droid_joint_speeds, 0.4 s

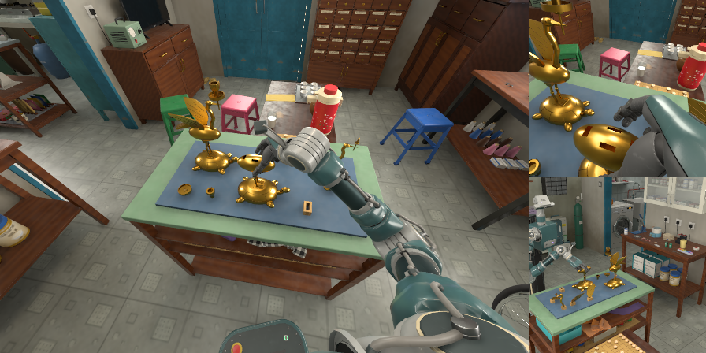R joints 35 36 -30 124 33 -84 76, 543 -70 173, 18 53 -83, 95 -31 1, 75, tips 15 2 125, 24 92 126, 7 92 126, -10 42 63, -22 40 57. Torso joints 647. Base. Camera 129 -17 586, 64 -11 -76, -18 -98 0

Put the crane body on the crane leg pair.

[0.06, 0.06, 0.09, 0.05, 0.13, -0.08, -0.01, 0.22, 0.000, 0.000, 0.000, 0.000, 0.000, 0.000, 0.000, 0.000, 0.000, 0.000, -0.003, 0.006, 0.001, -0.002, 0.002, 0.000, 0.000, 0.000, 0.000]
